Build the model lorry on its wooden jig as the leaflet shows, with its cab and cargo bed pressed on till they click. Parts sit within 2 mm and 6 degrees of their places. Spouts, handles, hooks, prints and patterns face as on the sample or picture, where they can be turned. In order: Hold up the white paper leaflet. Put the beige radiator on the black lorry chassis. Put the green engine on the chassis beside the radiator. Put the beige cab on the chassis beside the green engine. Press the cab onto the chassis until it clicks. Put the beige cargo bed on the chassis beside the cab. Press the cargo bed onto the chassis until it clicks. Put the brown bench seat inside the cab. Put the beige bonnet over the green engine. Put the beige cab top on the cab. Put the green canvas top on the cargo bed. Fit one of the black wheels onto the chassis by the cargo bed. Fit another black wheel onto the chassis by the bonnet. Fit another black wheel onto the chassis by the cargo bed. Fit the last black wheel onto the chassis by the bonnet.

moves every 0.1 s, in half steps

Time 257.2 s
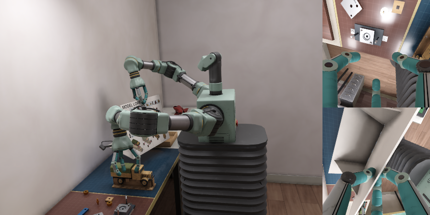C513 R466584669521597488584476451000t500491646i506504646m496504645e513543713 L455630540511597477459525588070t500543647i537478646m462478647e485565493

R480518420499472499500
R478520422499472499500
R478528424499470499500
R482536432499468499500
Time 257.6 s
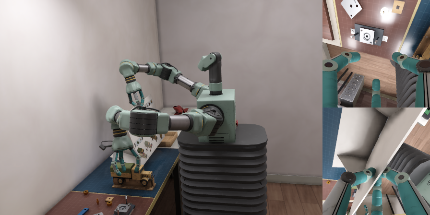C513 R462589657523597491590475465000t500491646i506504646m496504645e506544704 L455630540511597477459525588070t500543647i537478646m462478647e485565493

R489546450499474499500
R495556472499482499500
R500556489
R503550497
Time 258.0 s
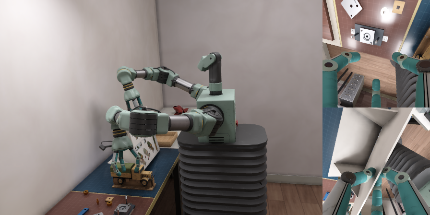C513 R460598651525597493593474475000t500491646i506504646m496505645e501549700 L455630540511597477459525588070t500543647i537478646m462478647e485565493

R504538502e486536505
R501526501
R497516503
R490510504
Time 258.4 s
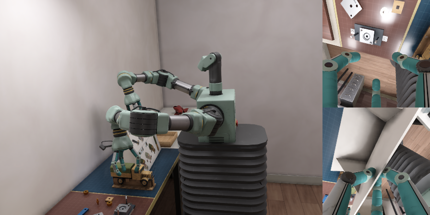C513 R460603652525597493593474475000t500491646i506504646m496504645e499554701 L455630540511597477459525588070t500543647i537478646m462478647e485565493

R476506509
R463510513
R450516517
R443522518
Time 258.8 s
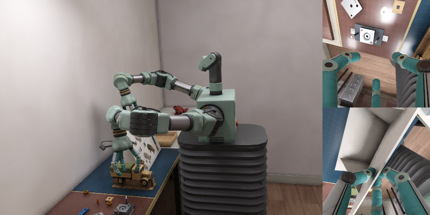C513 R453605653525596493593474475000t500491647i506504646m496505645e497555698 L455630540511597477459525588070t500543647i537478646m462478647e485565493

R441526519
R446526518
R460522516
R473518512
